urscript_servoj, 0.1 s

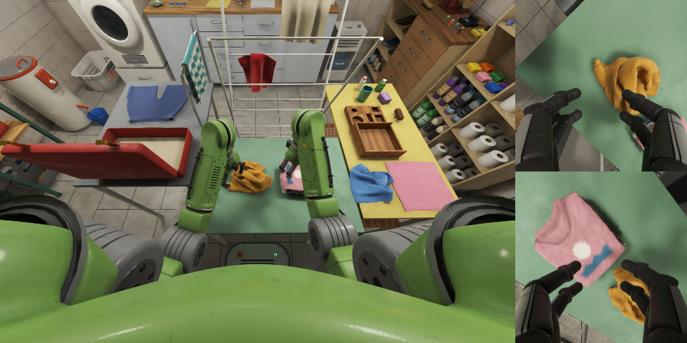R joints -8 -29 82 60 118 150 -8, 447 -147 975, 0 -1 -100, -70 72 -1, 58, tips 18 -36 147, 18 37 147, -18 37 147, -18 -37 147. L joints -15 -37 83 69 115 154 -87, 406 108 978, 0 0 -100, 79 -61 0, 58, tips 18 37 147, 18 -37 147, -18 -37 147, -18 37 147. Torso joints 772. Base. Head 0 62. Camera 97 0 1600, 47 0 -88, 0 -100 0
servoj([-0.1444, -0.5057, 1.4321, 1.0509, 2.0590, 2.6104, -0.1328]) # right
rq_move(138) # right
set_thumb([0.018, -0.036, 0.147]) # right
set_index([0.018, 0.037, 0.147]) # right
set_middle([-0.018, 0.037, 0.147]) # right
set_ring([-0.018, -0.037, 0.147]) # right
servoj([-0.2699, -0.6443, 1.4502, 1.2014, 2.0060, 2.6845, -1.5270]) # left
rq_move(137) # left
set_thumb([0.018, 0.037, 0.147]) # left
set_index([0.018, -0.037, 0.147]) # left
set_middle([-0.018, -0.037, 0.147]) # left
set_ring([-0.018, 0.037, 0.147]) # left
set_torso([0.772])
set_base([0.000, 0.000, 0.0000])
set_head([0.0009, 1.0828])

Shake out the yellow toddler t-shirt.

servoj([-0.2177, -0.4502, 1.4004, 1.0137, 2.1001, 2.5709, -0.1279]) # right
rq_move(158) # right
set_thumb([0.018, -0.031, 0.147]) # right
set_index([0.018, 0.032, 0.147]) # right
set_middle([-0.018, 0.032, 0.147]) # right
set_ring([-0.018, -0.032, 0.147]) # right
servoj([-0.2432, -0.6588, 1.4526, 1.1942, 2.0543, 2.6241, -1.4207]) # left
rq_move(154) # left
set_thumb([0.018, 0.032, 0.147]) # left
set_index([0.018, -0.033, 0.147]) # left
set_middle([-0.018, -0.033, 0.147]) # left
set_ring([-0.018, 0.033, 0.147]) # left
set_torso([0.770])
